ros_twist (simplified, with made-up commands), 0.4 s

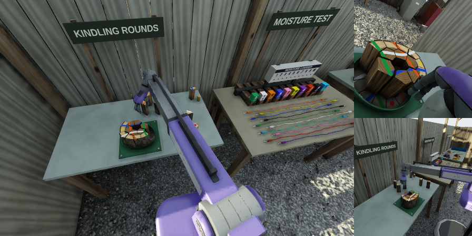R 740 242 168, 0 0 -100, -59 80 0, 50, tips 15 15 122, 24 80 123, 7 79 123, -8 31 78, -18 32 70. Base. Head -12 50. Camera 33 156 874, 63 -14 -77, -21 -98 0

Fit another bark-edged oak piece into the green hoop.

twist: {linear: {x: 0.000, y: -0.001, z: 0.000}, angular: {x: 0.00, y: 0.00, z: 0.00}}
gripper: {position: 0.050}
thumb: {thumb_x: 0.000, thumb_y: 0.000, thumb_z: 0.000}
index: {index_x: 0.000, index_y: 0.000, index_z: 0.000}
middle: {middle_x: 0.000, middle_y: 0.000, middle_z: 0.000}
ring: {ring_x: 0.000, ring_y: 0.000, ring_z: 0.000}
little: {little_x: 0.000, little_y: 0.000, little_z: 0.000}
cmd_vel: {linear: {x: 0.204, y: -0.001}, angular: {z: 0.000}}
head: {pan: 0.00, tilt: 0.00}
